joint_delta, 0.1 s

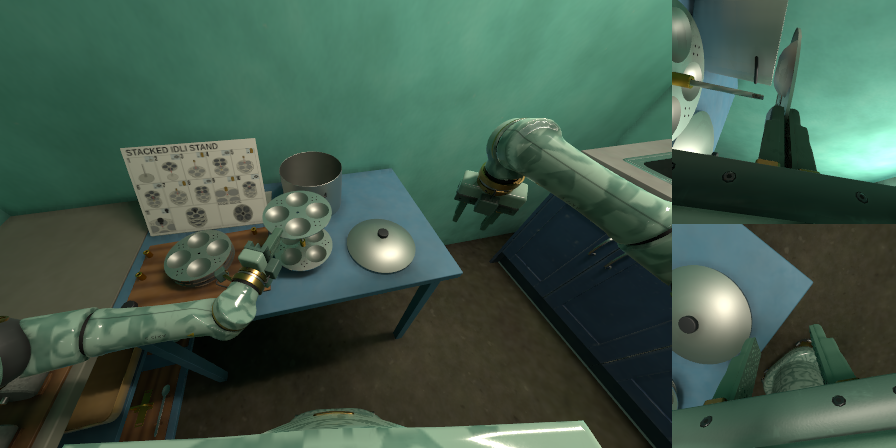R joints 64 54 -52 105 112 -130 -62, 486 -333 243, 14 -11 -98, -51 -86 2, 50. L joints 49 46 -93 113 -37 -70 40, 502 132 190, 95 -30 0, 0 0 100, 3. Torso joints 388. Base. Head -2 47. Camera 129 -3 624, 68 -2 -73, -3 -100 0

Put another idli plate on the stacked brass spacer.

L498499501496491500509497 B500500500
